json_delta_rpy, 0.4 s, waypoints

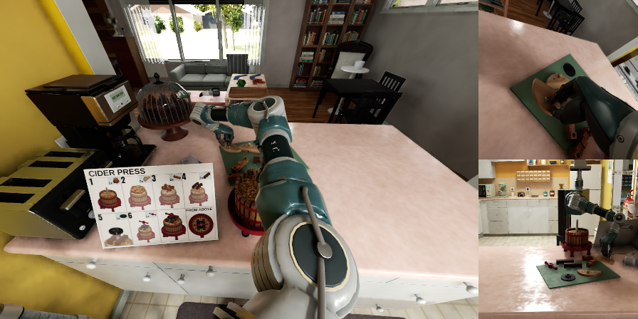R 490 -630 102, -1 0 -100, -46 -89 1, 7, tips 16 37 124, 24 59 125, 6 59 126, -10 42 56, -22 42 51. Base. Head -61 41. Camera 95 -80 590, 37 -65 -67, -87 -49 0

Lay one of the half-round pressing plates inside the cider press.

{"arm": {"position": {"x": 0.8, "y": 0.2, "z": 0.0}, "grip": 0.00, "thumb": {"thumb_x": 0.6, "thumb_y": 11.5, "thumb_z": -4.0}, "index": {"index_x": -1.2, "index_y": -5.9, "index_z": -2.0}, "middle": {"middle_x": -0.3, "middle_y": -6.9, "middle_z": -2.8}, "ring": {"ring_x": -0.3, "ring_y": -0.2, "ring_z": 0.2}, "little": {"little_x": 0.6, "little_y": -0.5, "little_z": 0.4}}, "base": {"forward": -41.2, "left": -19.7, "turn_left": 0.1}}
